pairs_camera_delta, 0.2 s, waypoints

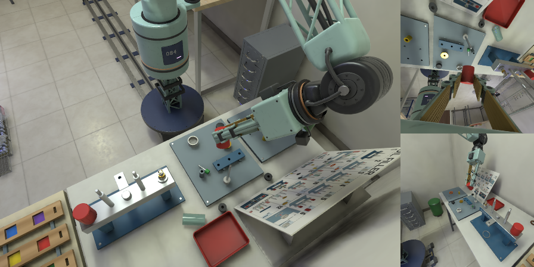R 73 -3 656, -55 23 81, -70 39 -59, 40. Base. Camera 764, 0 -56 -83

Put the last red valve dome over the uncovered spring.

position x=-90 y=+29 z=-54 rotation rx=+17.5 ry=-15.5 rz=-7.0 grip=-7 | base forward=+0 left=+0 turn_left=+0.0
